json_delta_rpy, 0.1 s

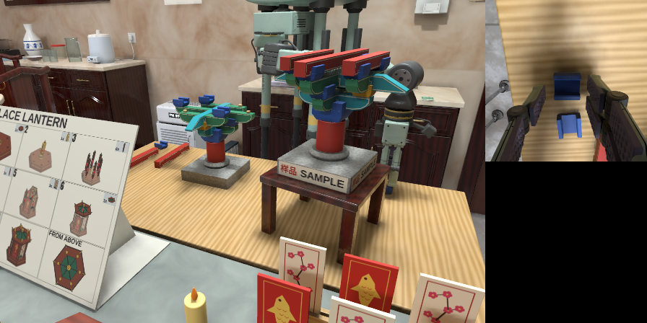R 444 621 51, 0 0 -100, 93 37 0, 47. Base. Camera 1240 943 421, -62 -68 -39, -74 68 -2

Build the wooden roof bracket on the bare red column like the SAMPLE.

{"arm": {"position": {"x": 0.2, "y": -0.4, "z": -7.4}}}
